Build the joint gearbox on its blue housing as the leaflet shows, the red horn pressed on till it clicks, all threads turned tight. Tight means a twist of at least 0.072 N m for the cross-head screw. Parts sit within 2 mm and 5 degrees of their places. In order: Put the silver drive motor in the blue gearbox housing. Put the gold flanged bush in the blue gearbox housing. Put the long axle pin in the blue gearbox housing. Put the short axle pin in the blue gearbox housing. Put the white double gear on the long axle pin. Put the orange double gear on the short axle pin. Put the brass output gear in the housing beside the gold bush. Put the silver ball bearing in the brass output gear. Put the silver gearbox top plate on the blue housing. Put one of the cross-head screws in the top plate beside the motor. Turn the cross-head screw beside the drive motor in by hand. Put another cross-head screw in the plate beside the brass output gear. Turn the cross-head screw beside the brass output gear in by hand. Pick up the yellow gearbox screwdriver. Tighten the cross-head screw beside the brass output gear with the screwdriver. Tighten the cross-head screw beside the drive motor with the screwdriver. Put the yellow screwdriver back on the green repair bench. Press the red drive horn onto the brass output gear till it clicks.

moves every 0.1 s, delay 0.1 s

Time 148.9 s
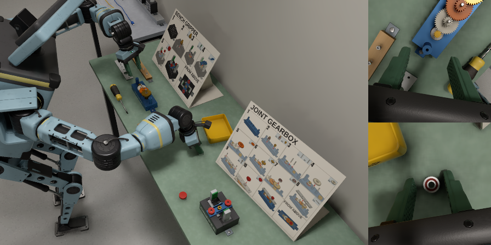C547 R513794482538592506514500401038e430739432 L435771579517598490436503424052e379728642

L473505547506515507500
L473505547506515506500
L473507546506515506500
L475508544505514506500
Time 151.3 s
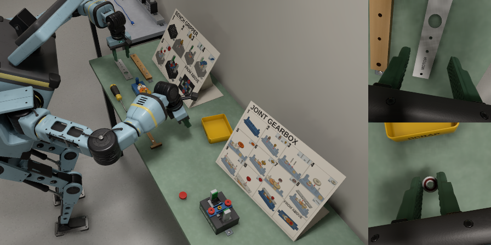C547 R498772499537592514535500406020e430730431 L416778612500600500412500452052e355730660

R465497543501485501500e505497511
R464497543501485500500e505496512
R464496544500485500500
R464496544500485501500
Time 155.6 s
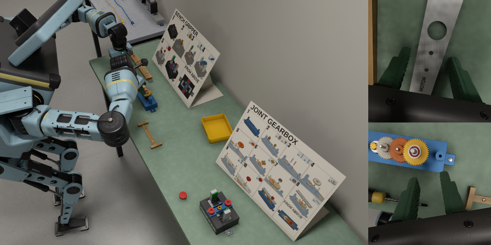C547 R446768538524593529574502432028e435727446 L415795613500600500412500453052e355738660

R480504448497516502500
R480504449497516502500
R482504455497515502500
R486503463497512502500
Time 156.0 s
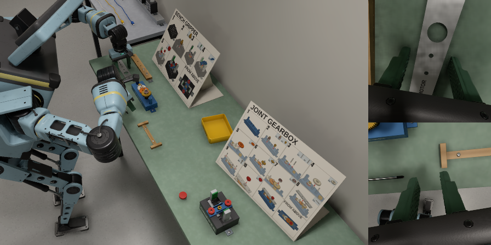C547 R438770516527594519555501416028e429727429 L415796613500600500412500453052e355738660

R492502479498507502500
hold
hold
hold
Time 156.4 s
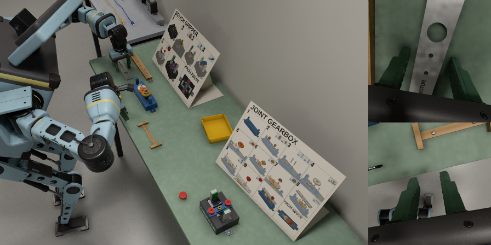C547 R434771505527595513545500411028e426727422 L415796612500600500412500453052e355738660

L500500500500500500460
L500500500500500500460
L500500500500500500460
L500500500500500500462
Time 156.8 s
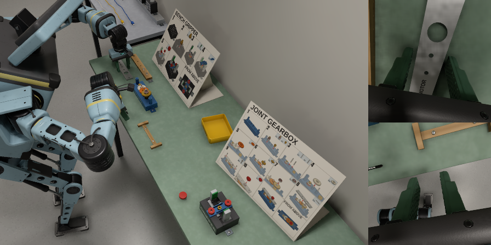C547 R434771506526596513545500411028e426727422 L415796613500600500412500453038e355738660

L500498500
L501487499
L501474498
L504463493500498500500
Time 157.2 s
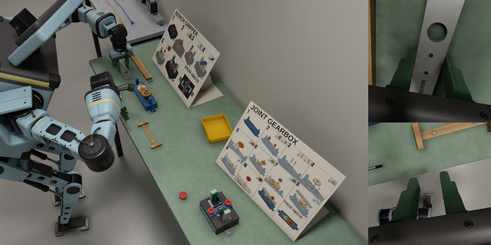C547 R434771506526596513545500411028e426727422 L415794613500600500412500453035e355738660

L508457487500495500500e513480494
L514461476500491500500e523480487
L519471466500488500500e532484479
L524482460500485501500
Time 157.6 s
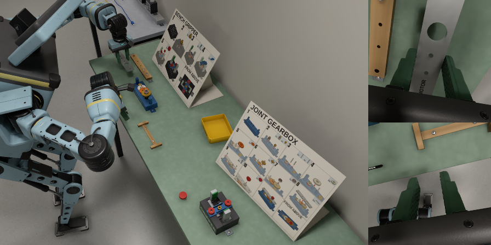C547 R434771506527596513545500411028e426727422 L419778607500600500415500447035e361730657

L526490457500484500500
L526494456500484500500
L525495456500483500500
L525496456500483500500
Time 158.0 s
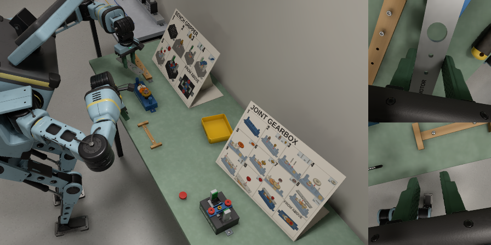C547 R434771506527596513545500411028e426727422 L430772589499600500430500429035e377727644

L526496456500484499500
L525497457500484499500
L524499459500484499500
L519504468500488500500
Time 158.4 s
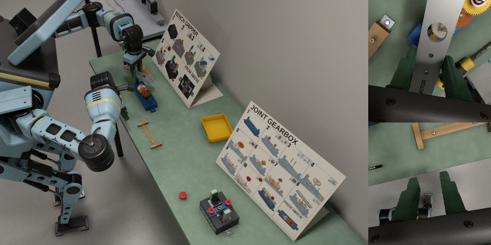C547 R434771506527596513545500411028e426727422 L441771570499600500450500413035e390725626

L512508479500493500500
R500500500 L506507490500496499500
hold
hold
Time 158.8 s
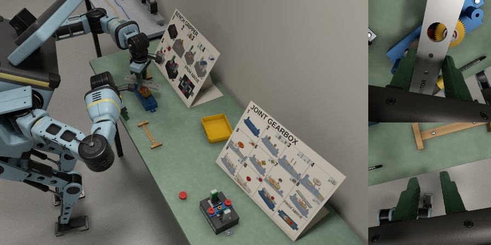C547 R434771506527596513545500411028e426727422 L447773560499600500462500408035e395726616

hold
L500500500500512501500
L500500500500523501500
L499501500500527500500
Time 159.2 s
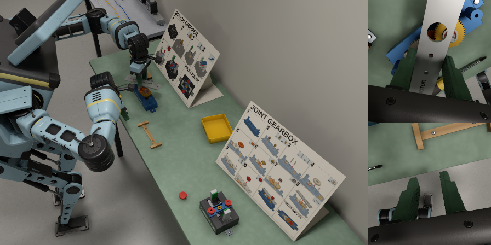C547 R434771506527596513545500411028e426727422 L447773560499600500456500410035e395726616

L499501501500527500500
L500501501500526500500
L500501500500524501500
L500503500500520501500
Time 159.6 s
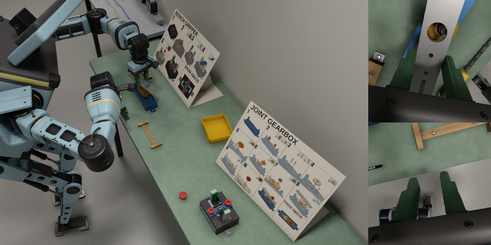C547 R434771506527596513545500411028e426727422 L446773560499600501424500435035e395727616

L500505500500515500500
L500509500500509500500
L500512500
L500509500
